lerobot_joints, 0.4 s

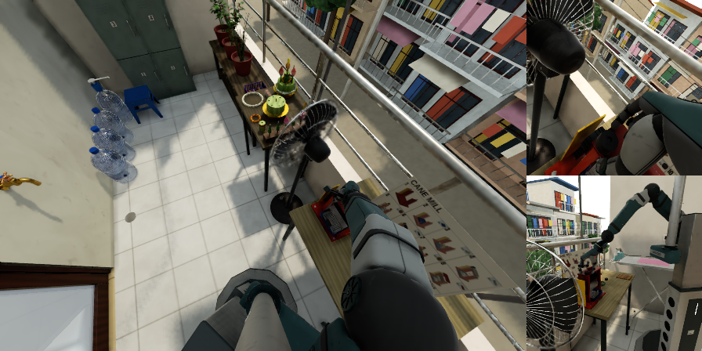R joints -94 47 93 2 18, -7 650 200, -19 3 -98, 19 98 0, 31, tips 10 16 124, 16 80 125, 6 44 69. Torso joints 753. Base. Head 125 61. Camera -97 227 895, -28 40 -87, 82 57 0
{"j1.pos": -93.8, "j2.pos": 46.8, "j3.pos": 93.3, "j4.pos": 1.5, "j5.pos": 18.2, "grip.pos": 32, "thumb_x.pos": 10.3, "thumb_y.pos": 16.2, "thumb_z.pos": 123.6, "index_x.pos": 16.1, "index_y.pos": 80.1, "index_z.pos": 125.4, "middle_x.pos": 6.3, "middle_y.pos": 43.5, "middle_z.pos": 68.7, "t1.pos": 753.5, "forward.pos": 0.0, "left.pos": 0.0, "turn_left.pos": 0.0, "pan.pos": 125.0, "tilt.pos": 61.0}

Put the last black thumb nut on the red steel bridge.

{"j1.pos": -93.8, "j2.pos": 46.5, "j3.pos": 93.3, "j4.pos": 1.8, "j5.pos": 18.2, "grip.pos": 31, "thumb_x.pos": 13.9, "thumb_y.pos": 15.5, "thumb_z.pos": 124.2, "index_x.pos": 15.8, "index_y.pos": 77.9, "index_z.pos": 125.7, "middle_x.pos": 6.3, "middle_y.pos": 43.5, "middle_z.pos": 73.7, "t1.pos": 753.5, "forward.pos": 0.0, "left.pos": 0.0, "turn_left.pos": 0.0, "pan.pos": 124.9, "tilt.pos": 60.9}
